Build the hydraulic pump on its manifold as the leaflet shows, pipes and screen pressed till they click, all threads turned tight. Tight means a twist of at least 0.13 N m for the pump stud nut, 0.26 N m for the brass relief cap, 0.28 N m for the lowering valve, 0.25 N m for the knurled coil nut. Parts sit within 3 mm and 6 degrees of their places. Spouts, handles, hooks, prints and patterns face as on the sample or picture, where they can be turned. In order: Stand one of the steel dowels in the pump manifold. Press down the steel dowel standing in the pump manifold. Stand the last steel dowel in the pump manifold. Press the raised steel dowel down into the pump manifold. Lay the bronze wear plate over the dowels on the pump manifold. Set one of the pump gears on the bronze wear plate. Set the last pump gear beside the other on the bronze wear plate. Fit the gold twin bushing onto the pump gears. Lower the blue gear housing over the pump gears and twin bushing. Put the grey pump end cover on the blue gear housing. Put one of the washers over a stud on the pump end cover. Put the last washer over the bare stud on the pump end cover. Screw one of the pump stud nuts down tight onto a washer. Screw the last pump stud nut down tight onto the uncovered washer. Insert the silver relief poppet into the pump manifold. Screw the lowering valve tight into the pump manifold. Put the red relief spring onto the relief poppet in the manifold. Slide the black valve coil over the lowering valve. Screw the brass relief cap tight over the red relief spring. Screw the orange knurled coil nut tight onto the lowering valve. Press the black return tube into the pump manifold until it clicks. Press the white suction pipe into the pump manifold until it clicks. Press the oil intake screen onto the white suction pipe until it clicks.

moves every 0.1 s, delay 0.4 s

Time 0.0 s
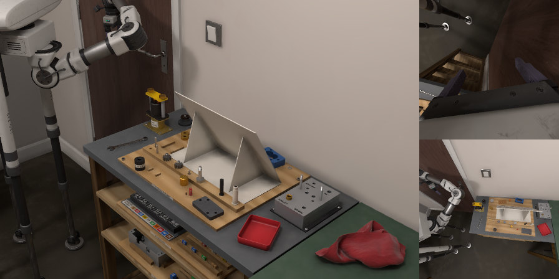C530 R393700818500600501525499597110e424664735

hold
R500498500
R500492500e500492500
R500484500e500483500
R500478500e500478500
R500474500e499477500
R500476500e499478500
R500480500e500480500
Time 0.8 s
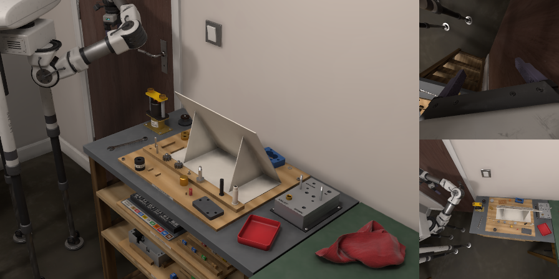C530 R393696818500600501525499597110e424660735

R500480500e500480500
R500481500e500481500
R500482500e500481500
R500481500e500481500
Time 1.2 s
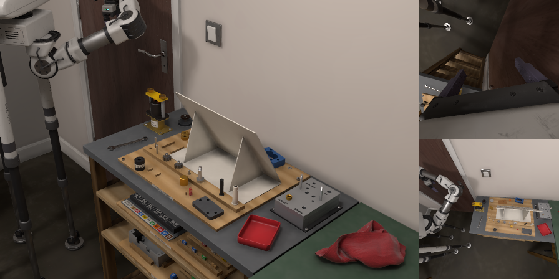C530 R393686818500600501525499597110e423650735

R500482500e500481500
R500487500e501484500
R500494500e502491500
hold
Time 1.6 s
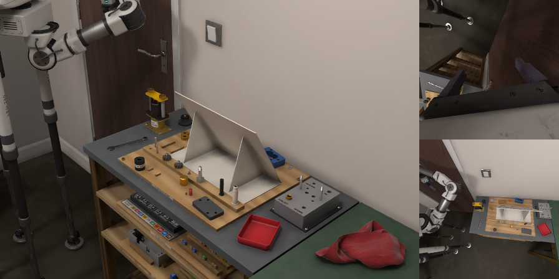C530 R393677818500600501525499597110e423642735

hold
hold
hold
hold
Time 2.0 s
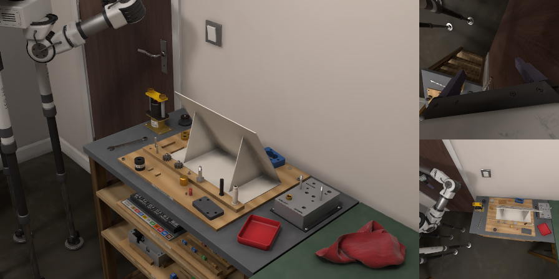C530 R393674818500600501525499597110e424637735

hold
B500498501
B501495503
B501493504
B501492505
B501490505
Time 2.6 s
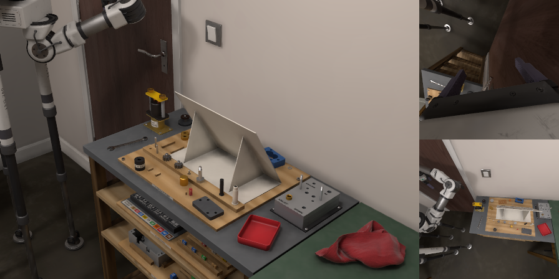C530 R393674818500600501525499597110e424637735

B501488506
B501487507
B502485509
B502484510
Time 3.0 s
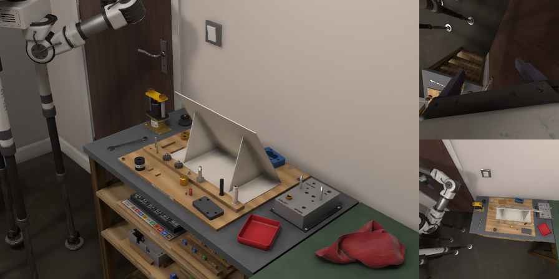C530 R391674816500600501524499597110e423637734

B502482511
B502480511
B502478512
B503477513
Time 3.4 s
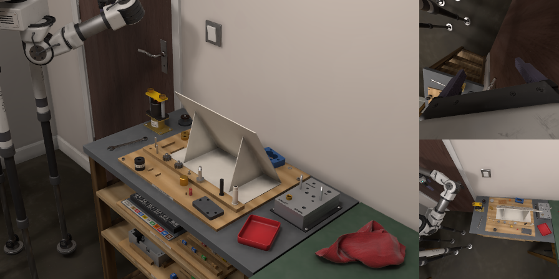C530 R389674813500600501521499598110e423637731

B503475514
B503474515
B503473516
B504471516
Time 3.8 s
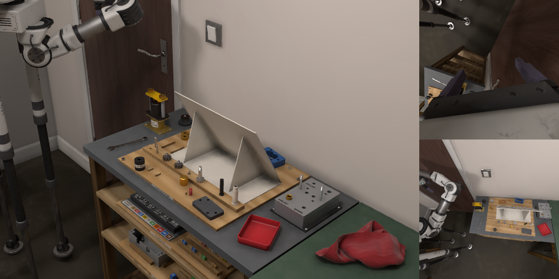C530 R385674807500600501518499598110e422637727

B504469517
B504468518
B504467519
B504466520
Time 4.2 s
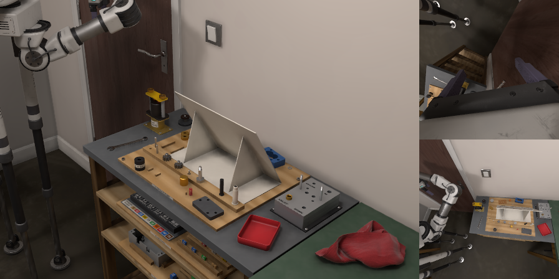C530 R380674800500600501513499599110e421637721

B504465520
B504464521
B505462521
B505461522
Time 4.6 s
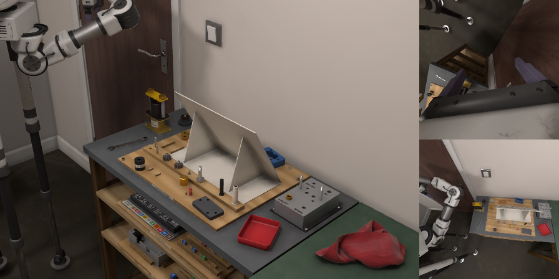C530 R375674791500600501508499600110e420637715

B505460522
B505460523
B505459524
B505458524
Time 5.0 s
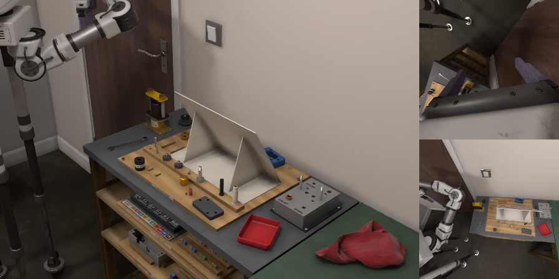C530 R370674781500600501501500600110e420637707

B506457524
B506456525
B506456525
B505456525
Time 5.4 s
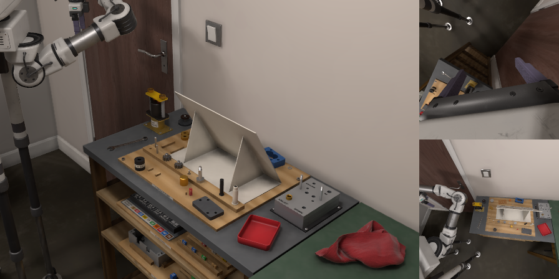C530 R365674769499600500494499600110e420637699

B505455526
B506454526
B506454526
B506454526
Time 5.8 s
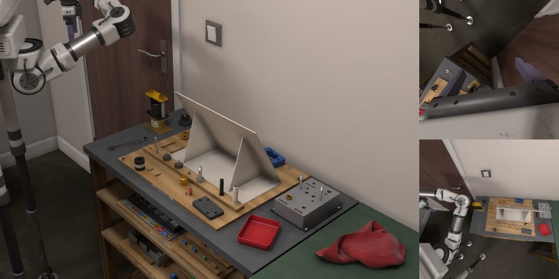C530 R361674756499600500487499599110e421637691

B506454526
B506454526
B506454527
B506454527
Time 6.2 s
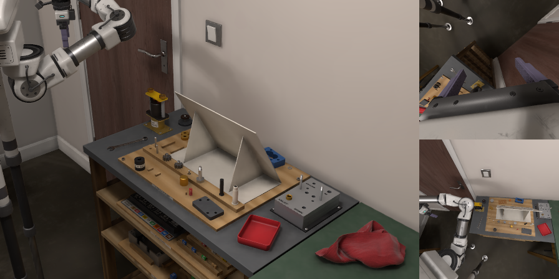C530 R357674742499600500479499598110e422637682

B506454526
B506454526
B506454526
B506454526
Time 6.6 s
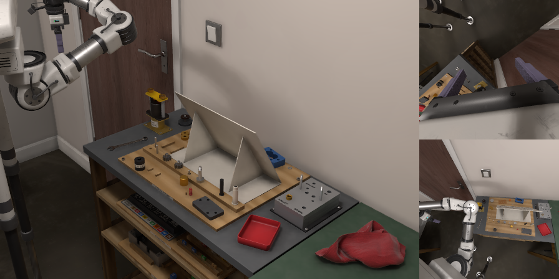C530 R354674728499600500471499596110e424637673

B506455526
B506456525
B505456525
B505456525
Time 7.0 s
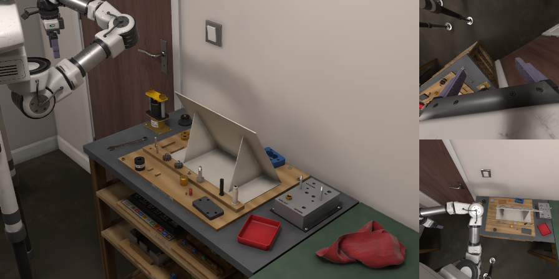C530 R353674713499600500463499593110e427637664

B505457525
B506458524
B505459523
B505460523
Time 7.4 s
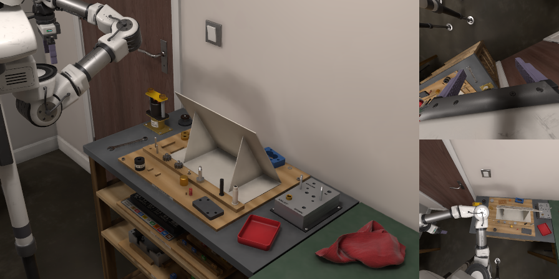C530 R353674699499600500456499590110e431637656

B505461522
B505461522
B505462521
B505463521
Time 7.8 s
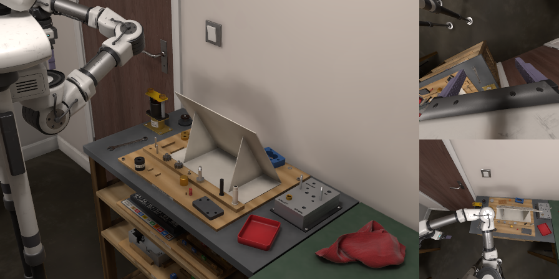C530 R354674686499600500450499586110e434637649

B504465520
B504466520
B504467519
B504468518
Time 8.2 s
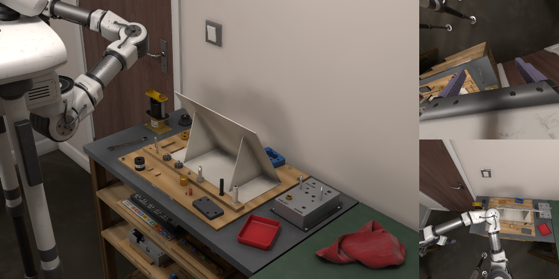C530 R356674674499600500444499583110e439637642

B503470517
B503471516
B503472516
B503474515
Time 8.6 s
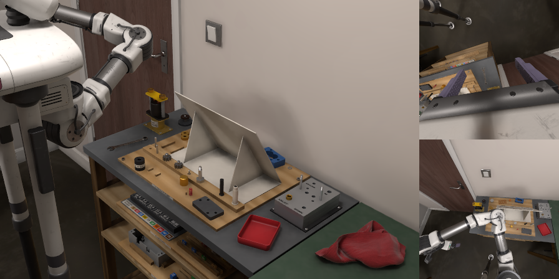C530 R358674664499600500439499579110e442637637

B503476514
B503477513
B503478512
B502480511
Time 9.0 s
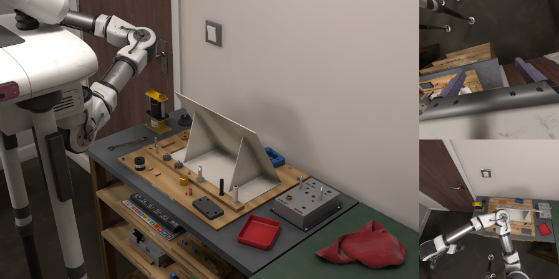C530 R360674655499600500435499576110e445637632

B502482510
B502484510
B502485509
B501487508
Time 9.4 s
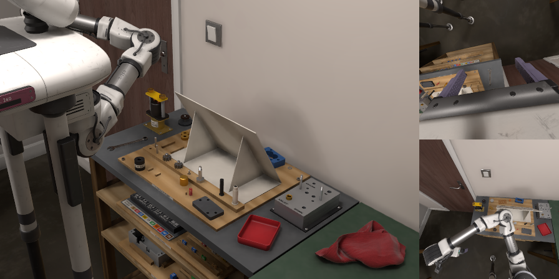C530 R362674648499600500432499574110e448637629

B501489506
B501490505
B501492504
B501494504
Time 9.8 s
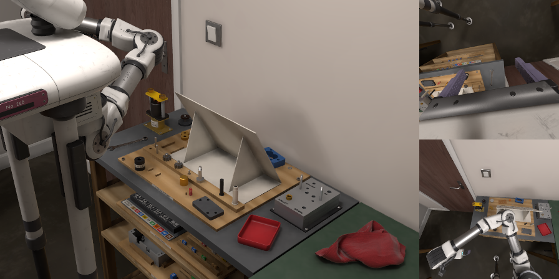C530 R364674643499600500430499572110e450637627

B501496503
B500497501
hold
hold
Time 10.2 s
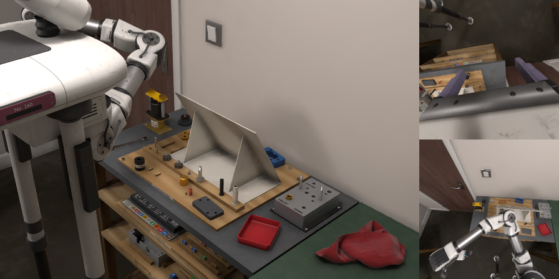C530 R365674641499600500429499571110e452637626

hold
R503493501500502500500
R509486502500503500460
R523485504500505500460
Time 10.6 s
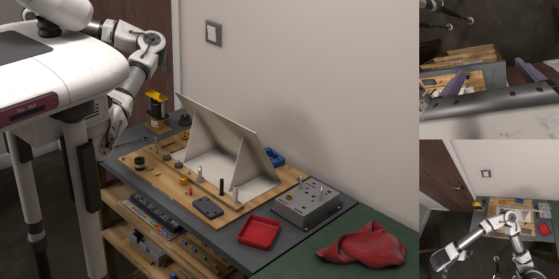C530 R365674640499600500429499570110e452637625

R537489507500508500460
R546502509500510500500
R548516509500510499460
R546526509500510499460
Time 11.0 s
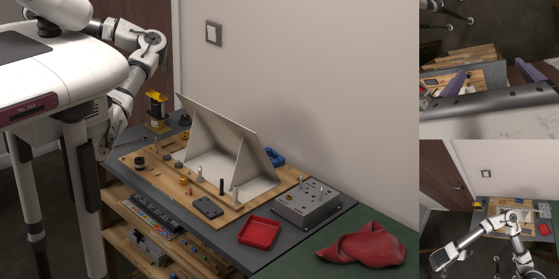C530 R368670641499600500431499573110e455636623

R544530509499510500460e536511475
R543532509499510500464e534505471
R543533508500510499500e531510473
R542534508500510499500e528517476
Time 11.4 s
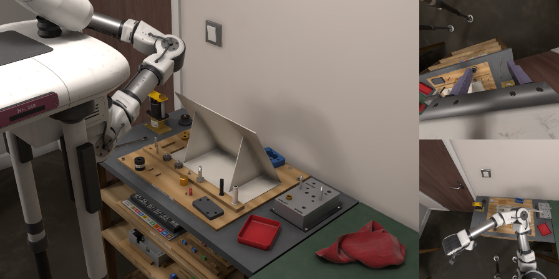C530 R388673644499600500443499582063e472641614

R542535509500510500500
R542534509500510500500
R541534508500510500500
R540535508500510500500
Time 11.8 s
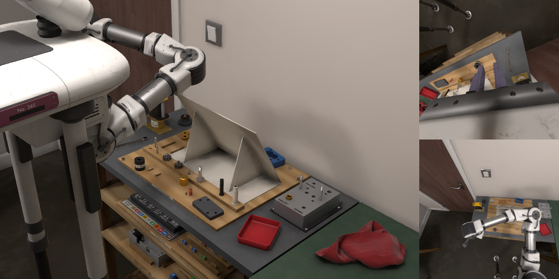C530 R407687648500600500456500590020e486646603

R539536509500510500500
R538538509500510499500
R536539508501510499500
R532538507501510500500
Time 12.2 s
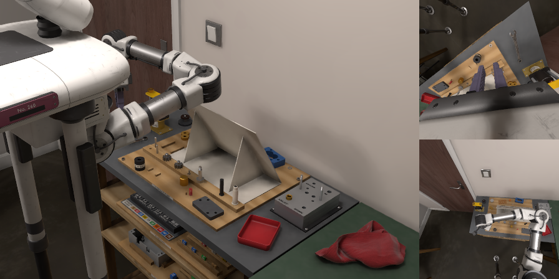C530 R425703651499600500470500596020e495655592

R525535505500509500500
R515527503500506500500
R507518501500503499500
R502508500
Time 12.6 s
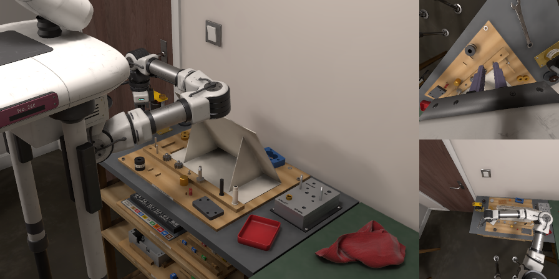C530 R442720655500600500485500599020e500664585

hold
hold
hold
hold
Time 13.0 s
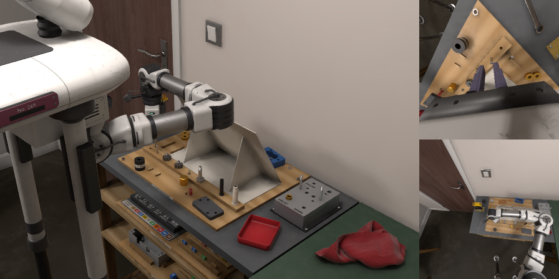C530 R448730656500600499493501600020e501668583

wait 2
R503507503501501501500
R505514505
R505521504
R503524502
R501519501
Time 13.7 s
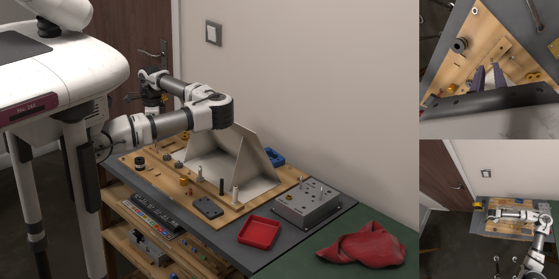C530 R448731656500600500493500600020e501669583

R500512500
R500506500
hold
R500500500
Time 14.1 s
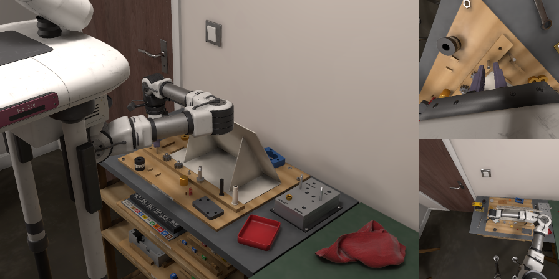C530 R450740657500600500494500600020e501673583

R500500500500500500481
hold
hold
hold
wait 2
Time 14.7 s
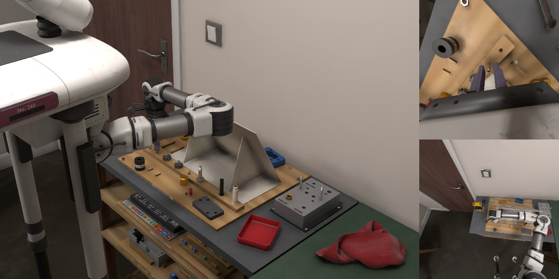C530 R450742657500600500494500600020e501674583

hold
hold
R500493500
R501486499
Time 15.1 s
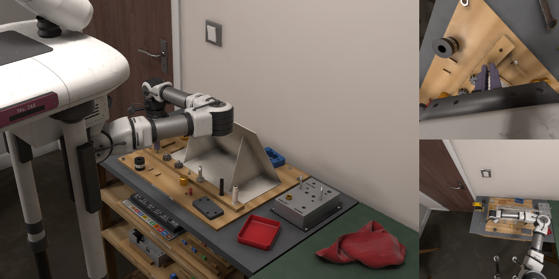C530 R450742657500600500494500600006e501674583

R503476496
R507468491
R517465481e508486476
R525468471
R530472465500501500500
R531475463
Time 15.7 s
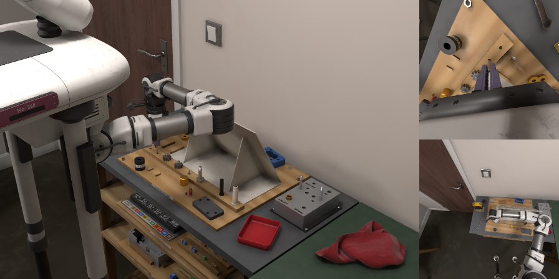C530 R450734656500600501494499600006e502668580

R532478463499501500500
R532478463
R532478463
R532477464
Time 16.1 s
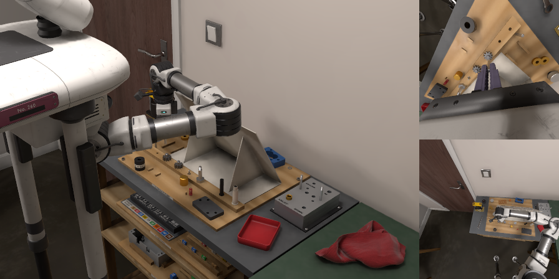C530 R462720643500600501495499600006e507663561

R532474465499501499500
R531472467
R530470468500501500500e487478460
R530468470e485475463
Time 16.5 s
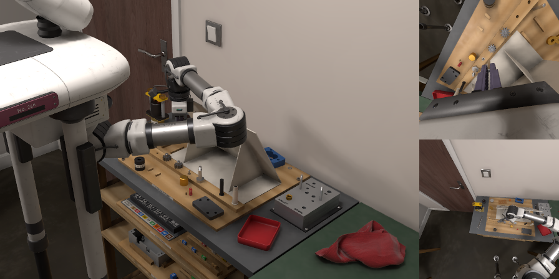C530 R476710627500600501495499600006e507660539

R530465472499501500500e486479470
R531465474e483474474
R533466476e483474478
R536468478500501500500
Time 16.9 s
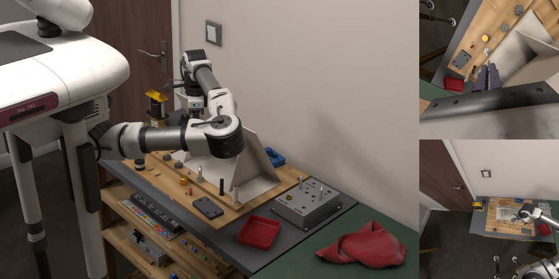C530 R489697612500600501497499600006e501652521

R541473480
R546481483
R550492487500501499500
R551504490e501496505
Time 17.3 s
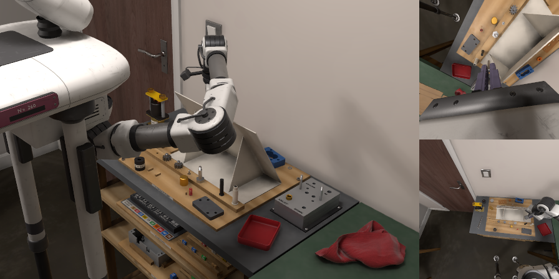C530 R503682600500600501497499600006e495643512

R551515494e501494507
R549522496e506503510
R547528499e510512513
R545532500
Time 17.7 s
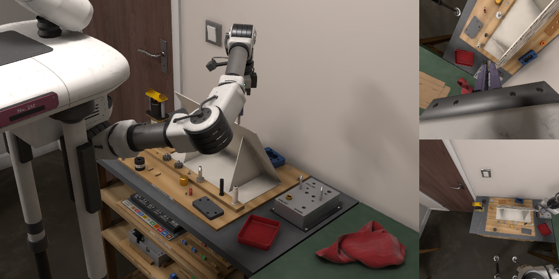C530 R524676593499600501499499600006e495643511

R543536501
R540538502
R537541502
R535544502
